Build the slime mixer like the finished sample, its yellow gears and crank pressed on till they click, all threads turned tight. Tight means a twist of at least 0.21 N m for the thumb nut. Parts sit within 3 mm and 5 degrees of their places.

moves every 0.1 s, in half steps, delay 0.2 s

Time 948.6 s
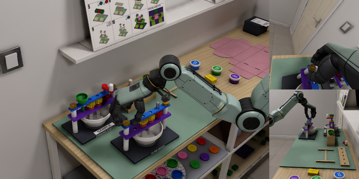C535 R498709501492600501400492499035t519529648i530583650m508583650r487548579e606697499

Rt500503500i500496500m500495500
Rt500504500i500495500
Rt500504500i500495500m500495500
Rt500500501i500495500m500494500
Rt500498500i500495500
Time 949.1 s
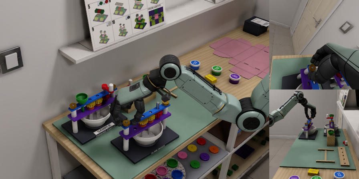C535 R498709501492600500400492499028t519532648i530579650m508578650r487548579e606697499

Rt500498500i500495500m500494500
Ri500495500m500500499
Rt500506499i500498499m500497498
Rt501517496i499494497m499493496r500501497
Rt502527492i498489495m499487494r500500496
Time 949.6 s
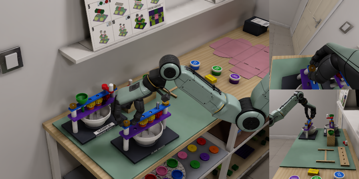C535 R497709501492600500400492500024t519531649i531573650m508574650r487548579e606697499

Rt502530489i498485494m499484493
Rt500528490r500500497
R500498500500522500500r500500497
R501500497499552498500i497486495r500500497
R501500497499570498500r500501497
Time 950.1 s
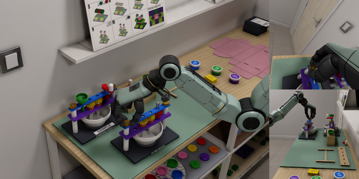C535 R497709501493600500400493506017t521536648i532571649m508573649r487548574e606697498

R499500498500574500500m499484493r500501497
R500500500502576499500t506525491i497488496m499484493r500501497
R501500502502580499500t509525492i497490497r500501497
R502500503502584499500t513526492m500482492
R502500503502588499500t515526491i497490496r500501498
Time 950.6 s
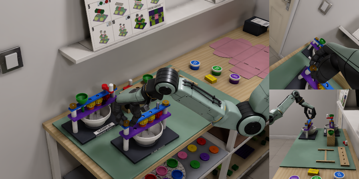C535 R497710500495600504428493569014t511538647i531569648m507574650r487550569e601694489

R504498502502570499500r500502499
R506498501499534498500t517527491m498481491
R503500501499510498500
Rt519527491m497480490
hold
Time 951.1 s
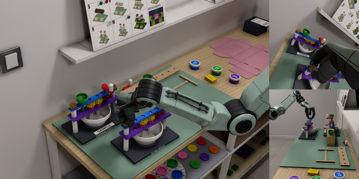C535 R497709501497600507467493594016t510537647i531570649m510575651r487552568e591688484

R502498499500500500500t521527490
hold
Rt522528490i497488495
hold
R500500500500500500500
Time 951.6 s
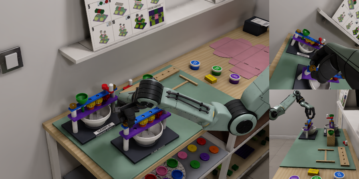C535 R497709501496600507466492594016t511537647i531570649m510575651r487552568e592689484

Rt523528490m497479489
hold
hold
Rt516521494i498490497m498485493
Rt505506499i500497499m500495498
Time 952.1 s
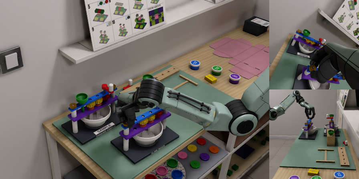C535 R497709501496600507464492593017t513537647i530571649m508575651r487552568e592689484

Rt500499500i500501500m501500500
Rm501501500
Rt501499500i500501500m500502500
Ri500501500
Rt501497500i500503500m500504500
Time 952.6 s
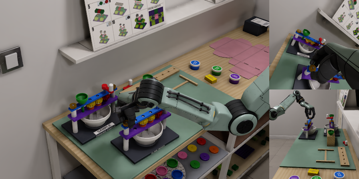C535 R497709501496600507465492593021t511535647i531573649m509576651r487552568e592689484

Rt504493501i500508500m500507500r500498504
Rt507493501i500508500m500506499r500499506
Rt506497501m499503499r500499506
Rr500499506
Rr500498505
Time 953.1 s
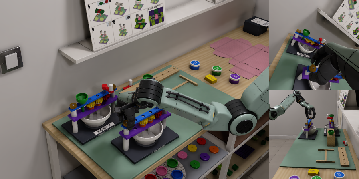C535 R497709501496600507466492594035t518528648i531582650m509583650r487551573e592689484

R500498500t501501500r500498505
R502496499499502498500
R502494499498504497500
hold
hold
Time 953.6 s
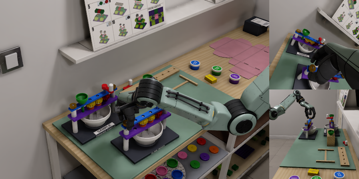C535 R497709501497600506467493594034t519529648i531582650m508583650r487548579e591688484

hold
hold
R501502502500478500500
R501504502500454500500
R501502502501446502500
R503502501501444502500
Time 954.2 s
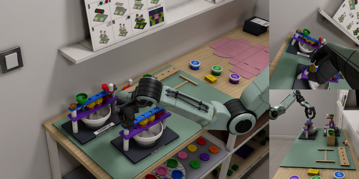C535 R497709501497600506456494590034t519529648i531582650m508583650r487548579e594691486

R503502501498436501500
R501502502498428501500
R501500502498424501500
R501500502498424501500
R501498502498424501500
